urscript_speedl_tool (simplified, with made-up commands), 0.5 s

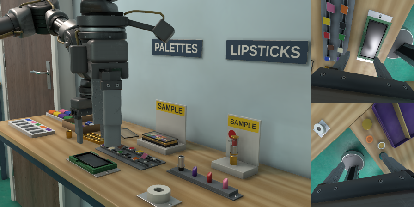R -71 124 483, 0 100 0, 29 0 -96, 110. L -189 294 1007, 0 100 0, -75 0 -67, 71. Camera 1207, 0 19 98, 100 0 0

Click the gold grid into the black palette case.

right: speedl(in_tool([0.000, 0.000, 0.000, 0.00, 0.00, 0.00]), a=5)
right: rq_move(0)
left: speedl(in_tool([-0.185, -0.125, -0.001, 0.00, 0.00, -0.08]), a=5)
left: rq_move(90)
